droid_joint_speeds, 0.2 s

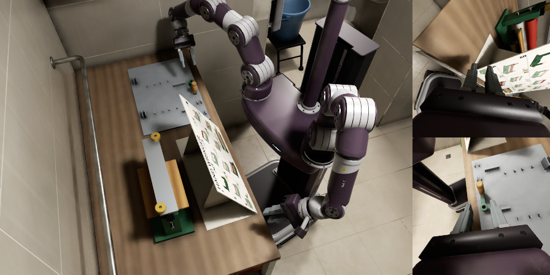R joints 79 32 36 59 -162 -94 -158, 192 -512 114, 18 67 -72, 96 -27 -1, 40. L joints 51 -2 46 115 -112 -54 -89, 343 271 109, 53 -53 -66, 12 -72 68, 22. Torso joints 625. Base. Camera 745 583 1170, -30 -52 -80, -85 53 -3

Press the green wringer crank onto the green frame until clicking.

[-0.02, 0.18, 0.16, 0.02, 0.01, 0.35, -0.10, 0.58, 0.00, 0.00, 0.00, 0.00, 0.00, 0.00, 0.00, 0.77, 0.000, 0.000, 0.000, 0.00]
